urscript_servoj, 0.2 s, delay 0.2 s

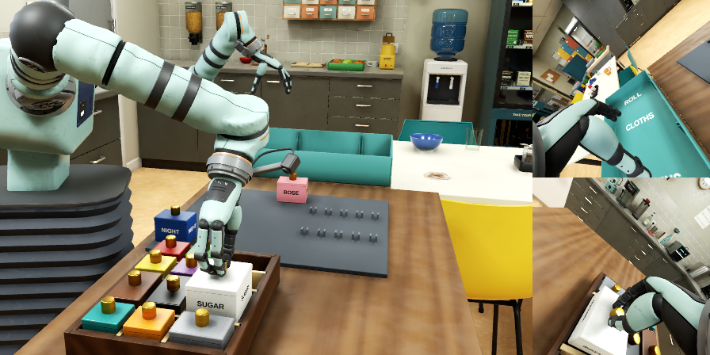R joints 107 98 -124 91 -133 104 -78, 386 -616 116, 3 -2 -100, -52 -85 0, 10, tips 11 28 105, 17 51 106, 2 51 105. L joints 61 44 -12 103 94 -136 85, 565 242 240, 0 0 -100, -100 0 0, 81, tips 13 10 103, 18 -89 104, 3 -90 105. Torso joints 243. Base. Camera 357 -1286 438, 12 95 -28, 99 -12 1
servoj([1.8618, 1.7054, -2.1591, 1.5852, -2.3299, 1.8193, -1.3680]) # right
rq_move(223) # right
set_thumb([0.011, 0.028, 0.105]) # right
set_index([0.017, 0.051, 0.106]) # right
set_middle([0.002, 0.051, 0.105]) # right
servoj([1.0679, 0.7702, -0.2114, 1.7902, 1.6455, -2.3718, 1.4760]) # left
rq_move(0) # left
set_thumb([0.013, 0.010, 0.103]) # left
set_index([0.018, -0.089, 0.104]) # left
set_middle([0.003, -0.090, 0.105]) # left
set_torso([0.243])
set_base([0.000, 0.000, 0.0000])

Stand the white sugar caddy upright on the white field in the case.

servoj([1.8327, 1.6937, -2.1552, 1.5822, -2.3143, 1.7884, -1.3395]) # right
rq_move(255) # right
set_thumb([0.012, 0.040, 0.101]) # right
set_index([0.017, 0.045, 0.104]) # right
set_middle([0.003, 0.045, 0.103]) # right
set_base([0.000, 0.000, 0.0002])
